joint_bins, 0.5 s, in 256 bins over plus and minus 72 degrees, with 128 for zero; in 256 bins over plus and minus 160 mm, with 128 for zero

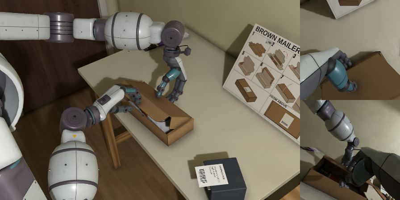R joints 9 29 -50 131 -54 -62 67, 494 -27 939, 69 2 -72, 72 1 69, 17, tips 21 39 153, 30 77 155, 6 77 154. L joints 71 18 -70 73 70 -93 54, 654 -31 881, -73 -10 -68, -68 0 73, 65, tips 22 -15 153, 30 -101 155, 6 -101 155. Torso joints 548. Base. Camera 49 -804 1762, 42 61 -67, 79 -61 -7

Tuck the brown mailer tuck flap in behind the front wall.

125 128 128 119 112 136 142 37 128 128 128 128 128 128 128 128 128 128 128 128 128 129 128 128 141 128 128 128 128 128 128 128 128 128 128 128 128 128
